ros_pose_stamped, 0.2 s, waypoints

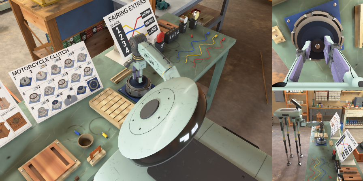R 609 -443 922, 0 0 -100, 96 -30 0, 31. Base. Camera -54 291 1837, 47 -51 -72, -74 -67 -1
pose: {position: {x: 0.6086, y: -0.4434, z: 0.9217}, orientation: {x: -0.805, y: -0.594, z: -0.001, w: 0.001}}
gripper: {position: 0.0308}
base: {forward: 0.0000, left: 0.0000, turn_left: 0.000}

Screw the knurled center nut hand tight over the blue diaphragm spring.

pose: {position: {x: 0.6086, y: -0.4434, z: 0.9217}, orientation: {x: -0.810, y: -0.587, z: -0.001, w: 0.000}}
gripper: {position: 0.0216}
base: {forward: -0.0001, left: -0.0001, turn_left: 0.000}
